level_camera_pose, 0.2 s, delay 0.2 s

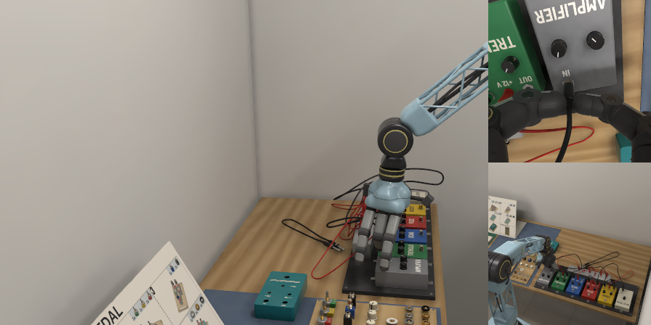R 314 628 1413, -7 100 2, -50 -2 -86, 5, tips 0 -15 157, 30 95 176, 0 13 160, -30 95 176. Base. Camera 722, -1 27 96, 100 5 0
R579657603493600502450498414005t500500500i500500500m500500500r500500500 B500500500

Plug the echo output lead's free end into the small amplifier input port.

R579657603494600501450498414001t500499500m500499500r500501500
